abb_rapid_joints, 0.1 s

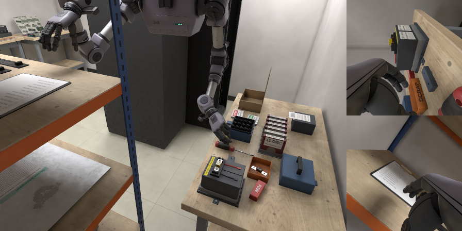R joints 38 23 123 -155 107 -170, 536 -224 543, 26 -1 -97, 97 5 25, 96, tips 15 -12 123, 26 105 124, 5 106 125, -16 106 122, -40 102 103. L joints -34 2 88 -89 -45 60, 239 392 93, -3 78 -62, -98 -14 -13, 48, tips 15 -15 124, 23 -77 125, 5 -77 125, -11 -40 66, -27 -38 60. Torso joints 749. Base. Camera 1144 476 755, -79 -33 -52, -39 92 0
T_ROB_R: MoveAbsJ [38.4,23.1,122.7,-155.2,106.5,-169.8], vmax, fine, tool0;
T_ROB_R: g_MoveTo 96.0;
T_ROB_R: Set_thumb [15.0,-12.0,123.1];
T_ROB_R: Set_index [25.9,105.4,124.4];
T_ROB_R: Set_middle [5.0,106.3,125.3];
T_ROB_R: Set_ring [-16.1,106.2,121.7];
T_ROB_R: Set_little [-39.7,102.0,103.2];
T_ROB_L: MoveAbsJ [-34.0,1.6,87.6,-88.6,-45.4,59.7], vmax, fine, tool0;
T_ROB_L: g_MoveTo 47.5;
T_ROB_L: Set_thumb [15.4,-14.8,124.2];
T_ROB_L: Set_index [23.2,-77.3,125.3];
T_ROB_L: Set_middle [5.0,-77.3,125.3];
T_ROB_L: Set_ring [-11.3,-40.1,66.0];
T_ROB_L: Set_little [-27.0,-37.5,59.5];
Set_torso [748.9];
Set_base [0.0,0.0,0.0];

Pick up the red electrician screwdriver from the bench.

T_ROB_R: MoveAbsJ [38.4,23.1,122.8,-155.3,106.4,-169.8], vmax, fine, tool0;
T_ROB_L: MoveAbsJ [-37.7,2.2,85.5,-95.6,-39.9,59.2], vmax, fine, tool0;
T_ROB_L: g_MoveTo 43.9;
T_ROB_L: Set_thumb [15.4,-16.3,124.3];
T_ROB_L: Set_index [23.2,-76.9,125.2];
T_ROB_L: Set_middle [5.0,-76.9,125.2];
T_ROB_L: Set_ring [-11.3,-40.1,66.9];
T_ROB_L: Set_little [-27.1,-37.5,58.6];
Set_base [-0.1,0.0,0.0];
